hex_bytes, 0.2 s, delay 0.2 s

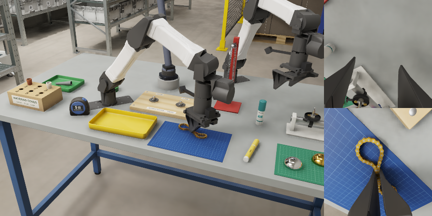R 110 574 938, -1 100 -3, 83 2 56, 7. L 465 474 1100, -2 100 -3, 90 3 43, 75. Camera 590, 0 47 89, 100 -1 0

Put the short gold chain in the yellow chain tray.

85E7815B37C8726804FFF800801800800800800000
